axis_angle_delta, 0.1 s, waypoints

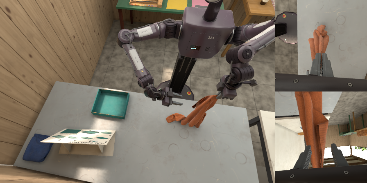R 477 -88 346, -9 92 -39, -100 -9 0, 45. L 498 83 502, 0 1 -100, 100 1 0, 2. Base. Camera 924 -258 1231, -46 -11 -88, -18 98 -3

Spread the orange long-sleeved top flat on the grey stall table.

right position: 0.8 2.2 -1.7; rotation: 0.25 0.02 0.97 4.7; gripper: 4.2
left position: 0.0 0.0 0.0; rotation: -0.41 -0.89 0.21 0.5; gripper: 0.0
base: 0.0 0.1 0.0
